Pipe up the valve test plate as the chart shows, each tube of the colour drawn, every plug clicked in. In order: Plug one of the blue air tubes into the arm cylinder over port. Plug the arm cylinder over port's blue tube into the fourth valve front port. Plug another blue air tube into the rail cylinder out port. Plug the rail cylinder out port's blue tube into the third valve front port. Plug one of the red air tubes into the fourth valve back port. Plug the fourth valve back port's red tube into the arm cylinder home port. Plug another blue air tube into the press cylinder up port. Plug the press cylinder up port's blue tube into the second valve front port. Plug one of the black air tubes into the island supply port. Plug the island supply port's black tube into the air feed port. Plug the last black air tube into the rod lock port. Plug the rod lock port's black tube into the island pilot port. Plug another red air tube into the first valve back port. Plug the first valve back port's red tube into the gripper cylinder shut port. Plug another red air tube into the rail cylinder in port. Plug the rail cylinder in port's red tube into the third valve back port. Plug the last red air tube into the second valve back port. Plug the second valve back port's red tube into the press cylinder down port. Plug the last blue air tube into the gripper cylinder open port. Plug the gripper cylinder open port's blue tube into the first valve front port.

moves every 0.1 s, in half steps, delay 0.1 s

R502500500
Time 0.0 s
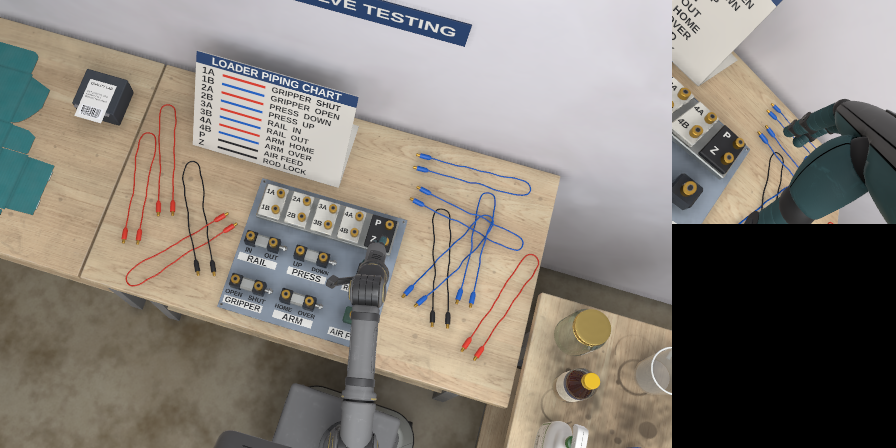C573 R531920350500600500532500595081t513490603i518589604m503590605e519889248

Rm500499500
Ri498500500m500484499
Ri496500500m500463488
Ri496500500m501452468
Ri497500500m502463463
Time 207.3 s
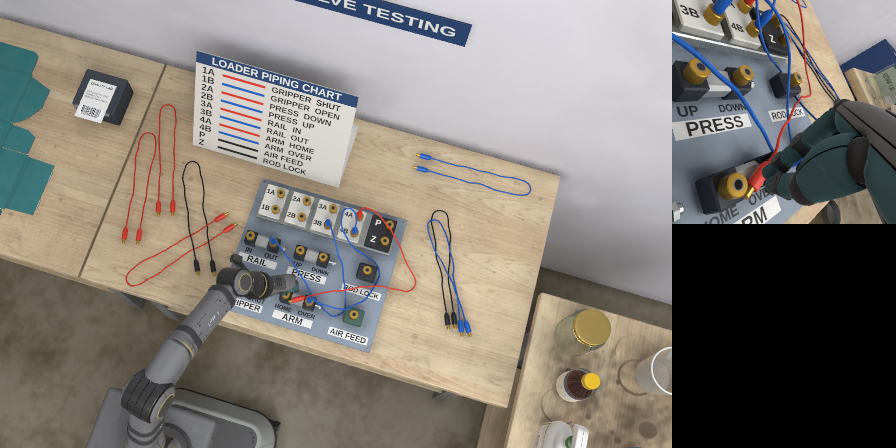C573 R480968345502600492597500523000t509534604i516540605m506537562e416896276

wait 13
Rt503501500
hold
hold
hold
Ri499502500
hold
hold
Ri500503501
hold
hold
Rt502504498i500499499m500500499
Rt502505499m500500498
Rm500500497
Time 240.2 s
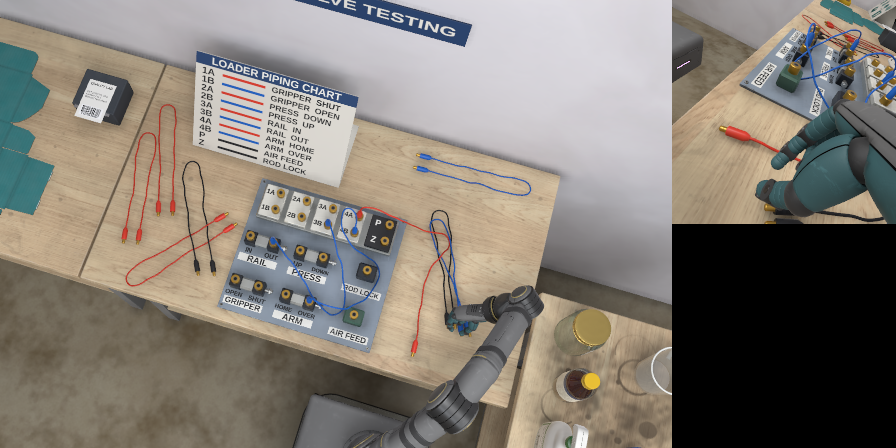C573 R588971320485593465407500538006t513526604i513553605m505537562e572908271

hold
hold
hold
hold
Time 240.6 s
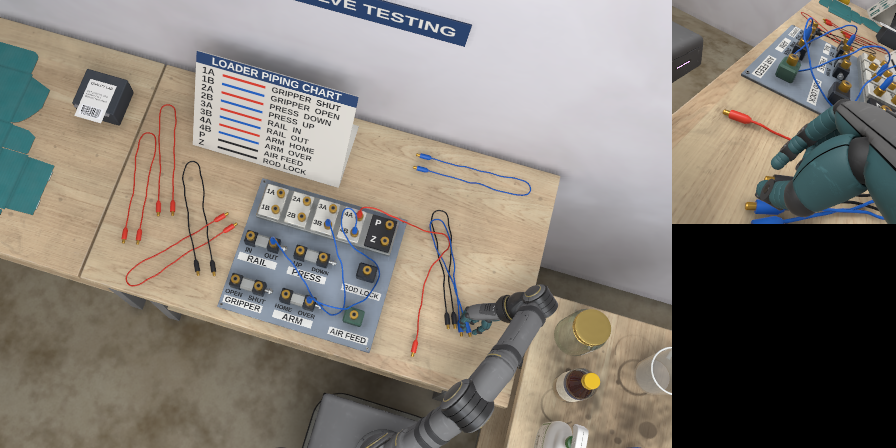C573 R593971321486593465407500538006t513526604i513553605m505537562e578908271

hold
R480500507488500505500
R453500517475500510500
R412502532457500516500
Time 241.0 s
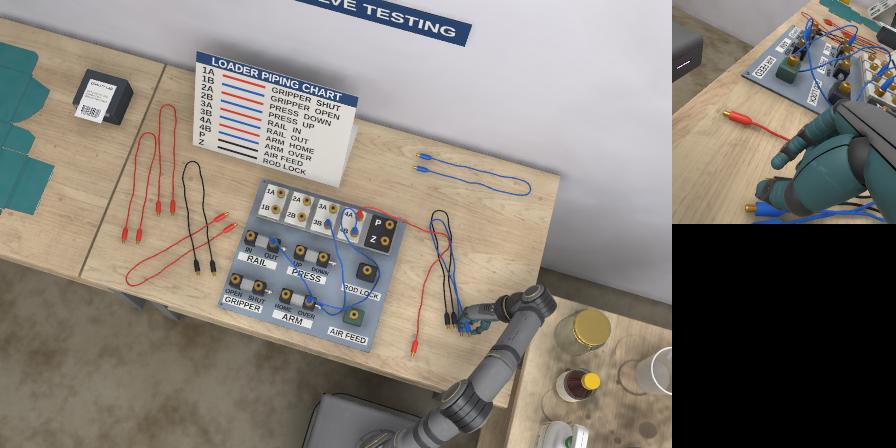C573 R593971321485592465407500538006t513526604i513553605m505537562e578908271

R384510540445500522500
R377534542439500524500
R391558536441498525500
R428572524457500518500
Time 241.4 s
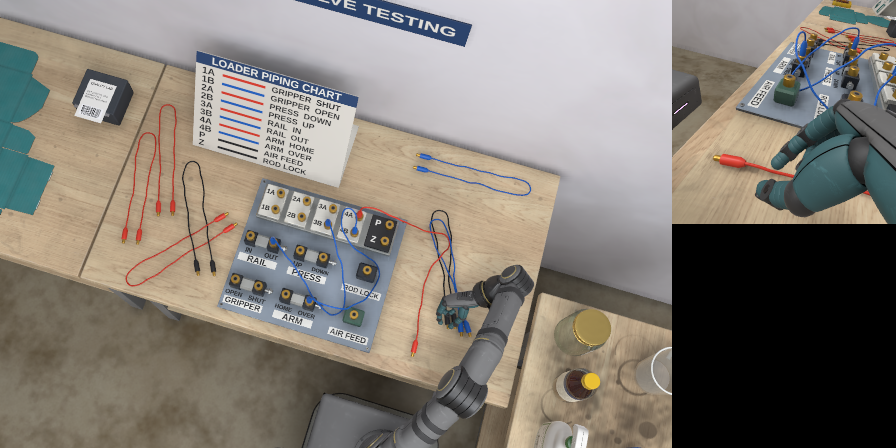C573 R577972325476578442407500538006t513526604i513553605m505537562e576914280

R464570512475500510500
R489548504
R498526500
hold
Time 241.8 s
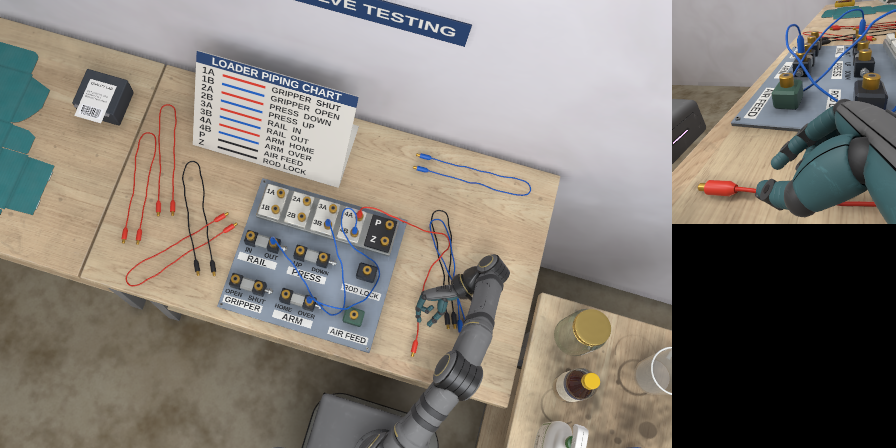C573 R568982328471563428407500537006t513526604i513553605m505537562e577924288

hold
hold
hold
R495504486507494498500
R486510474511486496500
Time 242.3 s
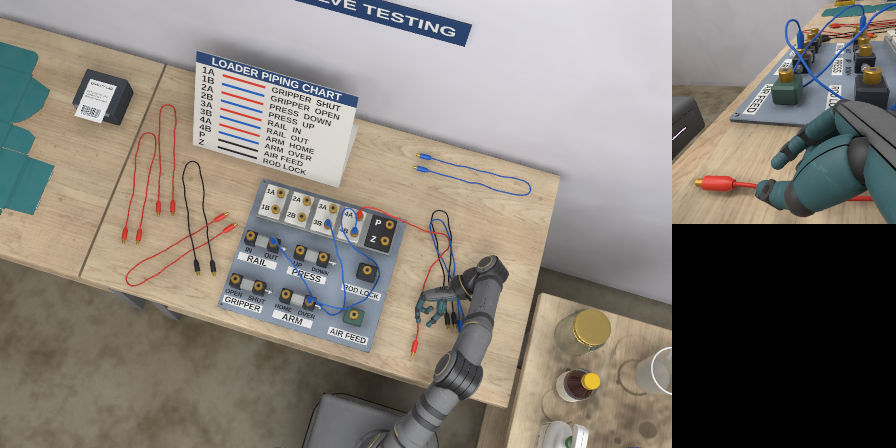C573 R567983328471563428407500538006t513526604i513553605m505537562e577924289

R479520460518480494500
R476528455520478494500
R480530462516482494500
R488526474
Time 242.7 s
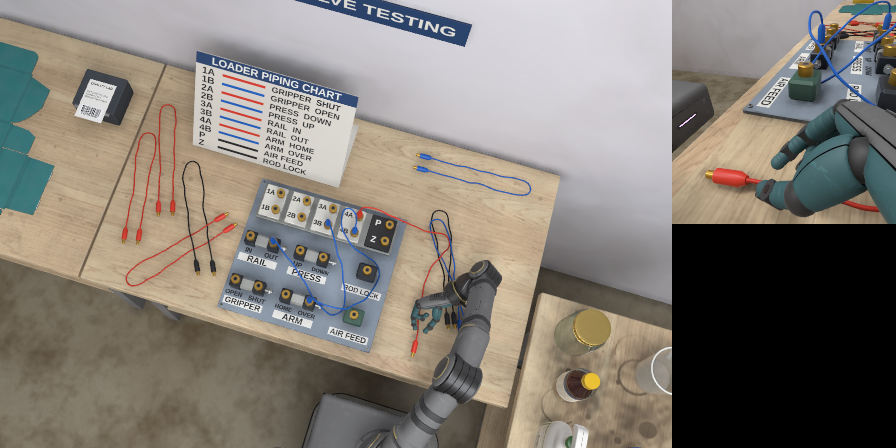C573 R565985324477568430405500531006t513526604i513553605m505537562e576919286

hold
R499508496502498500500
hold
hold
